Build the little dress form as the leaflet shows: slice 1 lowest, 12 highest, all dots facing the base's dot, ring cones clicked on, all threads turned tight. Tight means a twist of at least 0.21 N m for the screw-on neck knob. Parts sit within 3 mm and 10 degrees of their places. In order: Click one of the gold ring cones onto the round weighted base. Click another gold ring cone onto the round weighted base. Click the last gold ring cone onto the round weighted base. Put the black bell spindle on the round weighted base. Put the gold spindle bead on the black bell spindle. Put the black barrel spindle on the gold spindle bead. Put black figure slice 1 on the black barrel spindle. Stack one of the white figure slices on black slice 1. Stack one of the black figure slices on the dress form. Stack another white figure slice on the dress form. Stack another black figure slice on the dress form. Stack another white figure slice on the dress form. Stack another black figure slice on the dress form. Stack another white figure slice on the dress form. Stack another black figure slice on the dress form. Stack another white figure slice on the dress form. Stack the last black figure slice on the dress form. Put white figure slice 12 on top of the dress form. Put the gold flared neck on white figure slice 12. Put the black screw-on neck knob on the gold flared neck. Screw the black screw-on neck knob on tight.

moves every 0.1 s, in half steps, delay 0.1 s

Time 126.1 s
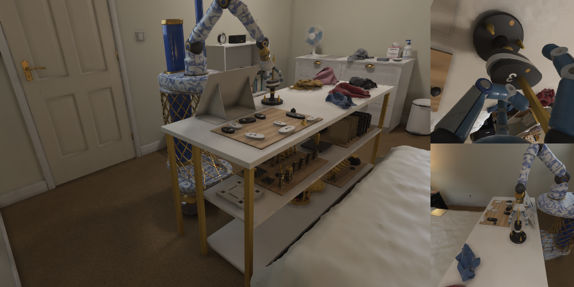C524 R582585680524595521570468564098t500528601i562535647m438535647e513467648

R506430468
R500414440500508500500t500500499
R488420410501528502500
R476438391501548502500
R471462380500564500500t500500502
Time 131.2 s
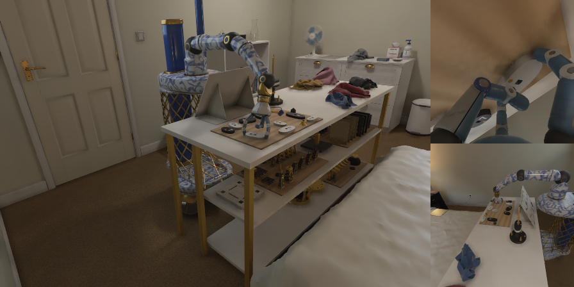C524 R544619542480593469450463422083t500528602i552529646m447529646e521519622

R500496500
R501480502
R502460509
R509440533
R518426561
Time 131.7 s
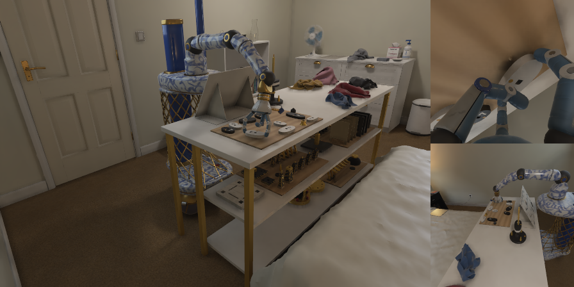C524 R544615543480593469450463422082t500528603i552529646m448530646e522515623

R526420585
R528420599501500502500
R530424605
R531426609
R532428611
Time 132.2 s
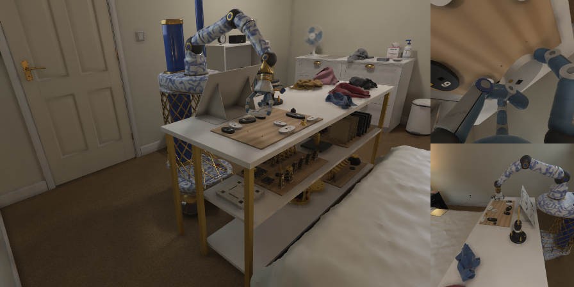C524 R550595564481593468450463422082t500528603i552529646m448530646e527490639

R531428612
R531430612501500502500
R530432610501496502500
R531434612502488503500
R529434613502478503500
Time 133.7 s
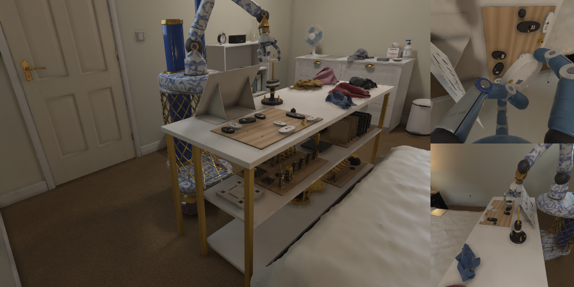C524 R573548652509593464524463410082t500528603i552529646m448530646e499448687

R531460619501452502500
R529464620500456500500
R528476609500466500500
R522490590501474502500
R515508561503484500500
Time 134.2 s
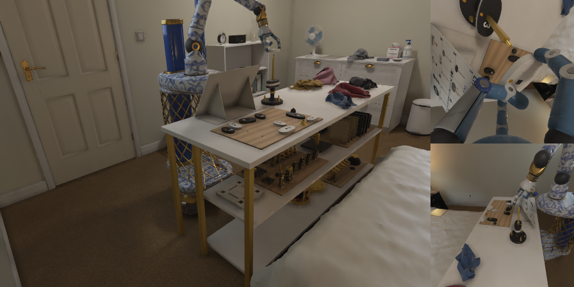C524 R581538683522593470558463427082t500528603i552529646m448530646e494446692

R507518532
R501514512
hold
hold
R499500498
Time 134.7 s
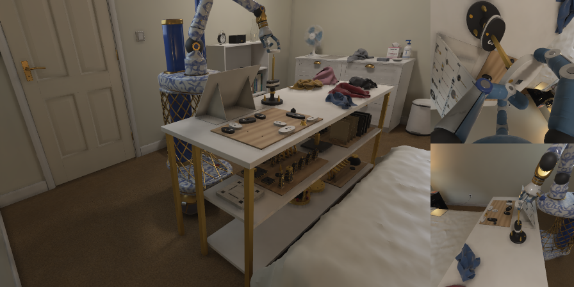C524 R583541692524593473563464431082t500528603i552529646m448530646e496447694

hold
hold
R500502500
R500506500
R500510500499500498500
R499512498
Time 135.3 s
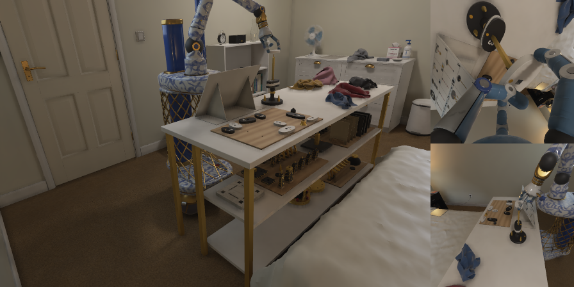C524 R583541692524593473563464431082t500528603i552529646m448530646e497447694

R497512500
R500510500
R500510500
R500512500
R500512500
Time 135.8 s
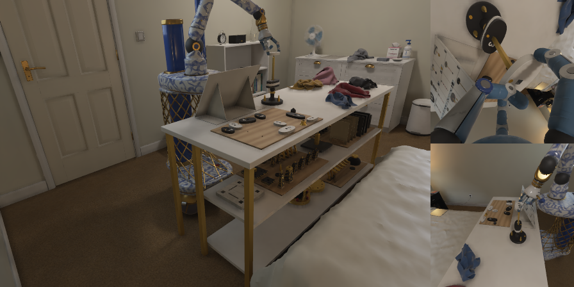C524 R583544692524593472563463431082t500528603i552529646m448530646e498448694

R500510500
R499510498
R499512498
R500512500
R500512500
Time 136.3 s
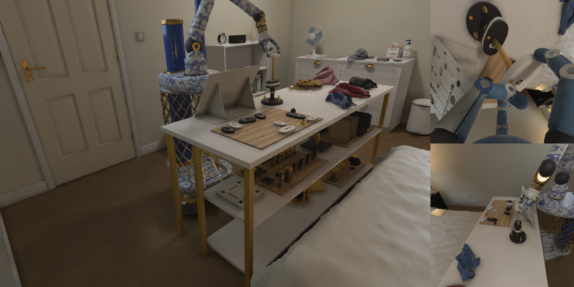C524 R583548692524593472563463431082t500528603i552529646m448530646e499448695

R500508500
hold
R500500500
hold
hold
R500512500
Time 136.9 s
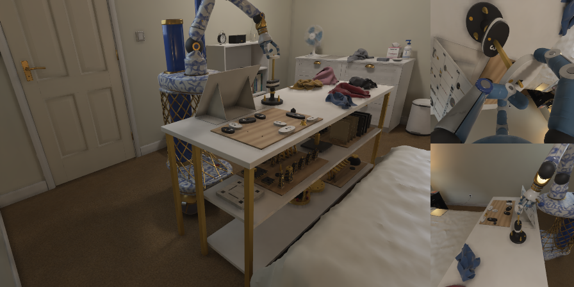C524 R583550692524593472563463431082t500528603i552529646m448530646e500449695

R500528500
R500550500
R498568501
R500586500
R500598500
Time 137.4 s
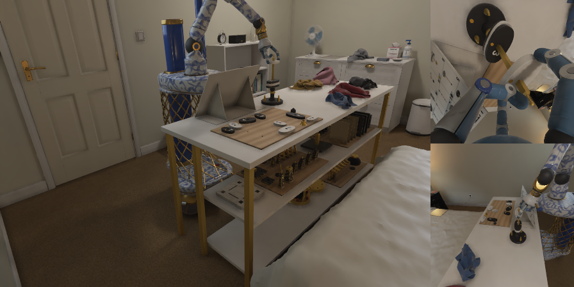C524 R583559692524593472563463431082t500528603i552529646m448530646e504451697

R500594500
R498580501
R497558500
R497538500
R499518498
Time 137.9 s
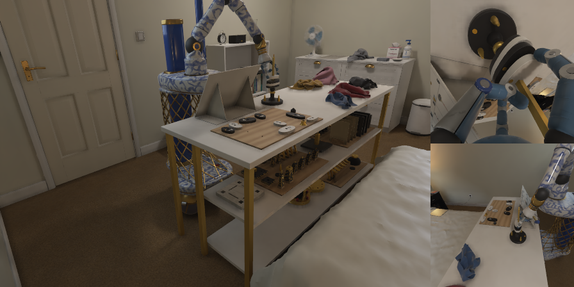C524 R583581692524593472563463431082t500528603i552529646m448530646e516460703

R500506500
hold
hold
Rt500499497i507504500m494504500
Ri509505499m492505499
Ri511506498m491505499
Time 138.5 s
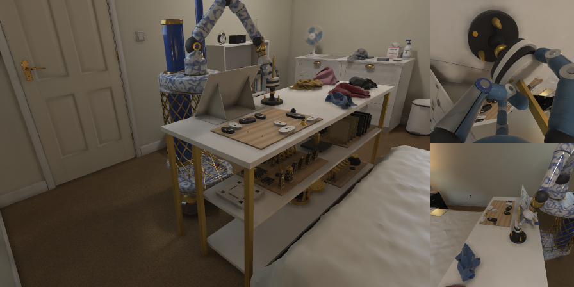C524 R583583692524593472563463431085t500528601i554530647m446531647e517461704

Rt500500499i509505499m492504499
Ri503502500m498501500
Ri499500501
Rt500499497i496499501m502499501
Rt500499498i497499501
Rt500499498
Rt500499499
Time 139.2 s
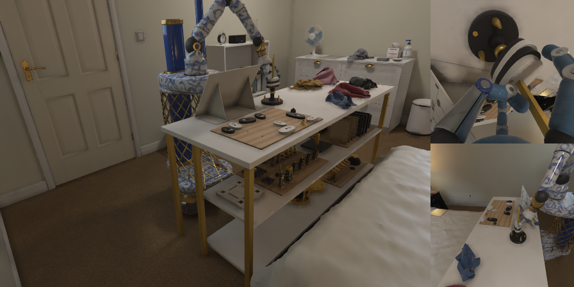C524 R583583692524593472563463431095t500526597i560535647m440535647e517461704

Rt500500499
hold
R498496501
R490484507t500500501
R480466513t500500501
R469436508t500501502
R465410496
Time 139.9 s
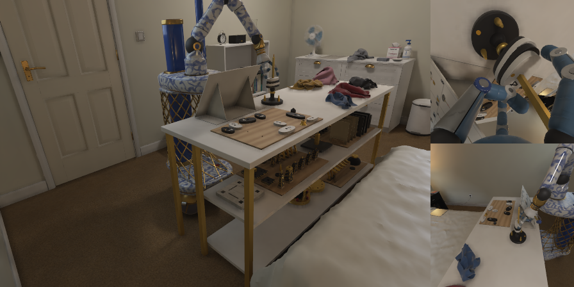C524 R580578693525593472563463432094t500526597i560535647m440535647e514459704

R479388486t500501502
R503380478
R523396461500504503500t500499498
R532422439500510503500t500499498
R529458411498528501500t500499498
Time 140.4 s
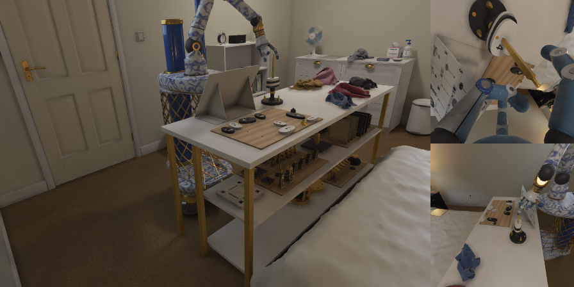C524 R580552687524593472562463430095t500527598i560535647m440535647e498448695

R520486390499548498500t500499499
R507512382499564498500
R497532385496570498500
R486546391494572499500
R481556397496574501500t500501501
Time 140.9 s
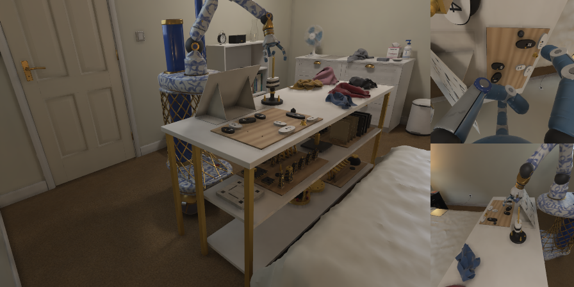C524 R582552659508593463522462410094t500526596i560535647m440535647e506451691

R477564402497576500500
R474568407497574500500t500501501
R470574410496574501500t500501502
R468578414496572501500
R466586418497570500500
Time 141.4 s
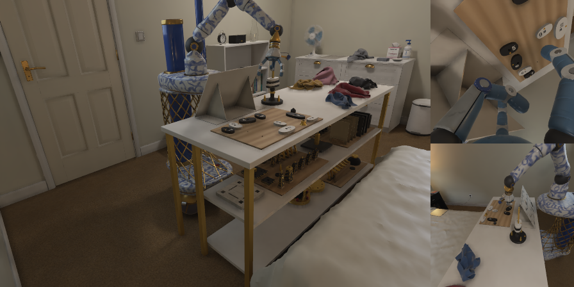C524 R575570634482591464461459417095t500527599i560535647m440535647e524464686

R465590419497566500500t500499498
R466598423497560500500
R468602429498554501500
R470604443498546501500t500499499
R477598455499534498500
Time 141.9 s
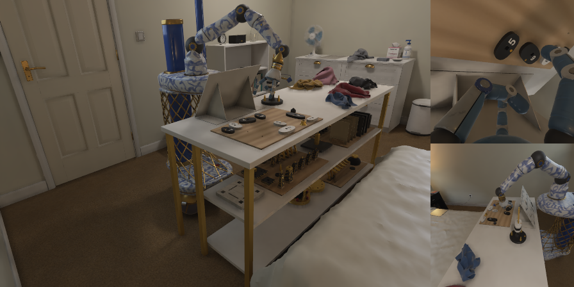C524 R566595615463590477424457451094t500526597i560535647m440535647e539485672

R485580474499518498500
R492560486499508498500
R498532497t500501501
R500510500
Rt500501501
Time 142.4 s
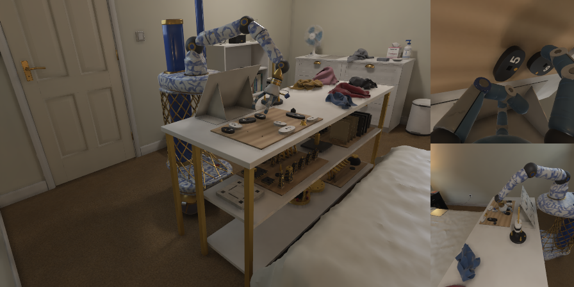C524 R563611610461590482418456462094t500526597i560535647m440535647e544500664

R500498500t500501502
R500502500
R500514500
R500528500502498499500t500499498
R500538500
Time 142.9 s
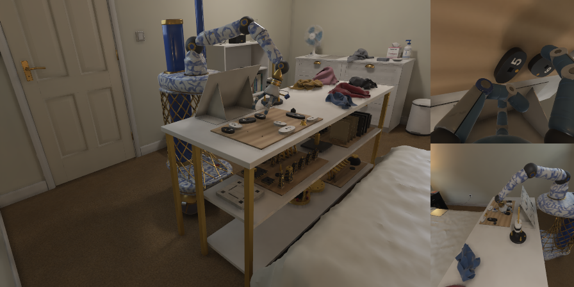C524 R563612610461590481418457462095t500527599i560535647m440535647e544501664

R500536500
R500522500t500499499
Rt500500499
hold
hold
Rt500500501i487493502m513493502
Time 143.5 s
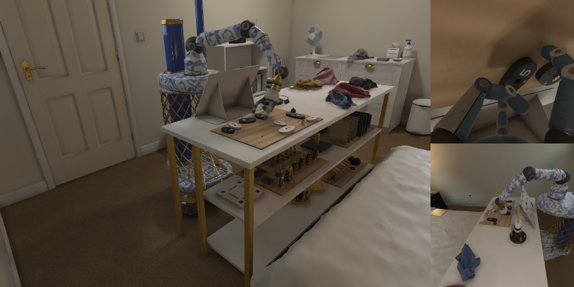C524 R563618610462590482418457461094t500526596i560535647m440535647e545506663

Ri486492502m514492502
Rt500501502i487493501
Ri492495500m508495500
Rt500501502i494496499m506497499
Rt500501502i494496499m506497499
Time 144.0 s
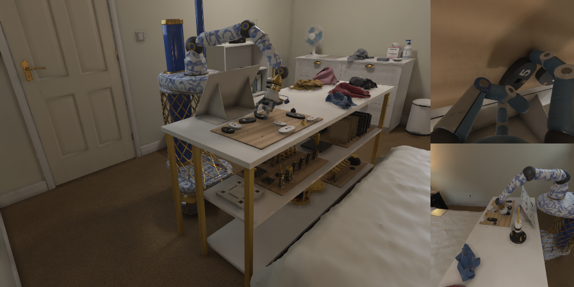C524 R563618610462590482418457461074t500527598i546526648m453527648e545506663

Ri492497499m507497499
Rt500500503i490497499m509497499
Ri488498499m511497499
Rt500500502i486499499m513498499
Ri484499499m515499499
hold
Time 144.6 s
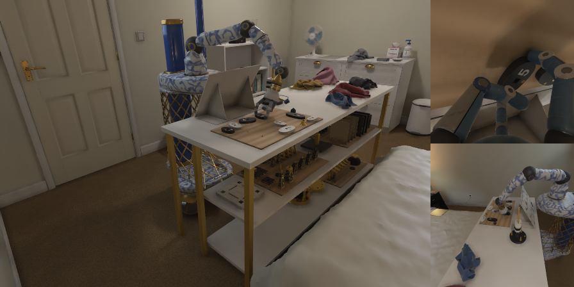C524 R563618610462590482418457461072t500528602i545524647m454524648e545506663

R500496500
R500478500
R501456502500496500500
R505426504500486500500
R512402509498472501500
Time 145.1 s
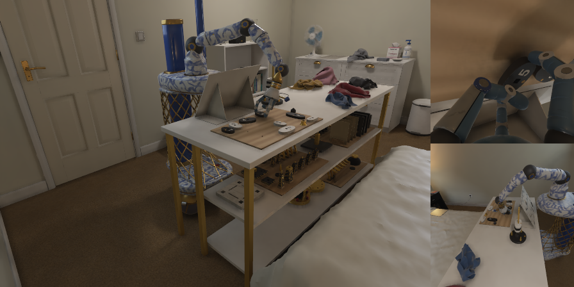C524 R563614610462591481419457460072t500528602i545525647m454525648e544502664

R520392517498450501500e469408538
R528394521500430500500e460404540
R531404522501418502500
R531412525500414503500
R529422526498412501500
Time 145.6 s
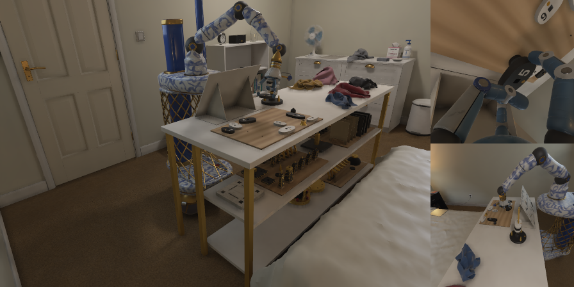C524 R569588614476591466447458426072t500528602i545525647m454525648e535479673

R528428524500412500500
R526434525501412502500
R526438525501412502500
R525442527500412500500
R521444524500414500500
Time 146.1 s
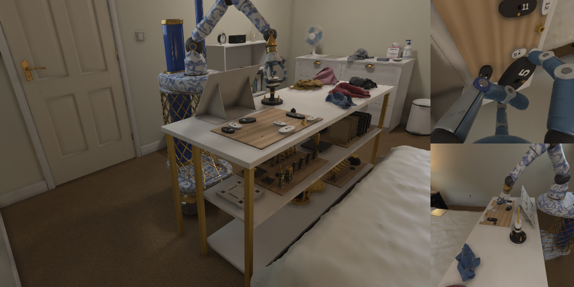C524 R577570620507591458517458411072t500528602i545525647m454525648e519460676

R519448526500416500500
R516452525500418500500
R515458524503424500500
R514460522503428500500
R512464523503432500500
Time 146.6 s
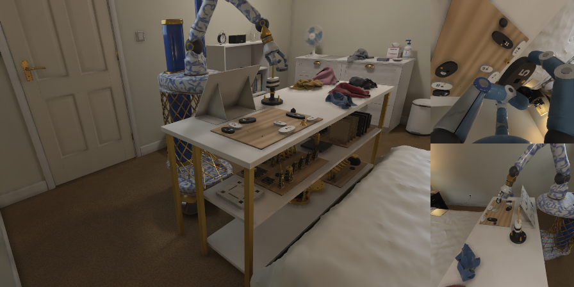C524 R583557628533591474573458446072t500528602i545525647m454525648e502451668

R511466524502432499500
R512466526503428500500
R511464529504422499500
R512462533504418499500e474520432
R512460536504414499500
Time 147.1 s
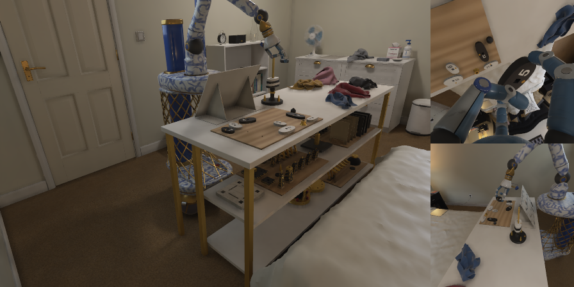C524 R586548636541591499591459501072t500528602i545525647m454525648e492451657

R511462539503412500500
R511466542503410500500
R512468546503410500500
R512470546504412502500
R511474552504410502500
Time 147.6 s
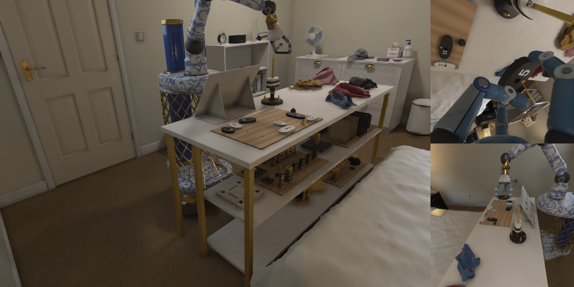C524 R589539647529591529563459566072t500528602i545525647m454525648e493459642

R512478556503410500500
R514484562503412500500
R515488566501412502500
R515496574501412502500
R514504576501412502500
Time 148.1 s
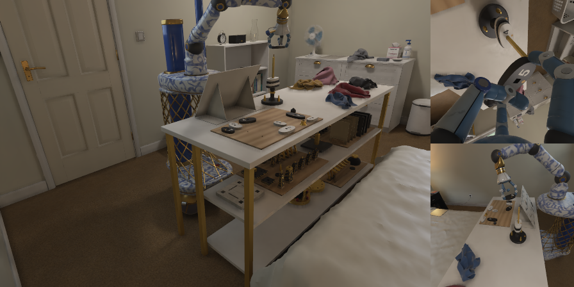C524 R591533663499591542497458591072t500528602i545525647m454525648e510472638

R513516578501416502500
R512526573500426500500
R508534554500450500500
R501536532500476500500
R498524511500492500500
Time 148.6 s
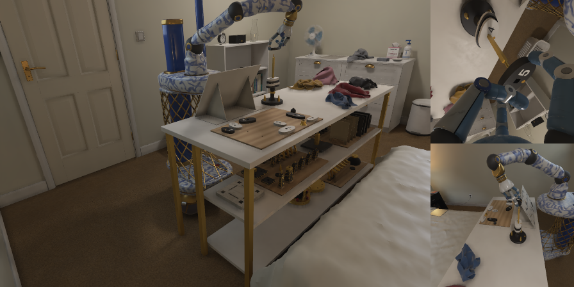C524 R593538680472590532441457569072t500528602i545525647m454525648e530484649

R500508503
R500500500
hold
hold
hold
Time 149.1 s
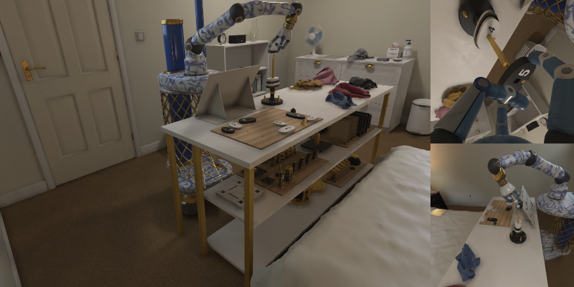C524 R593541682471590531439457566072t500528602i545525647m454525648e531485650

R500502500
R502506499500498500500
R503510498500496500500
R502512499
R500512500
